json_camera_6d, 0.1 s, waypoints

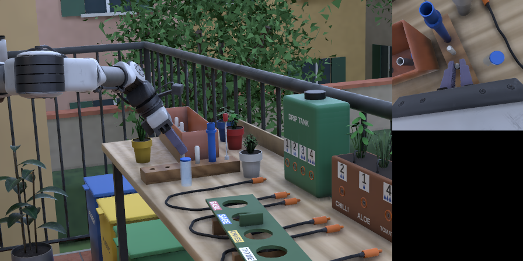R -37 45 1650, 58 78 23, 9 22 -97, 11. Base. Camera 467, -5 -98 -21
{"arm": {"position": [-0.037, 0.045, 1.650], "rotation": [0.811, -0.583, -0.053, 0.095, 0.221, -0.971], "gripper": 0.011}, "base": [0.000, 0.000, 0.000]}

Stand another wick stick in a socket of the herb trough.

{"arm": {"position": [-0.039, -0.013, 1.637], "rotation": [0.810, -0.584, -0.049, 0.101, 0.221, -0.970], "gripper": 0.009}, "base": [0.000, 0.000, 0.000]}
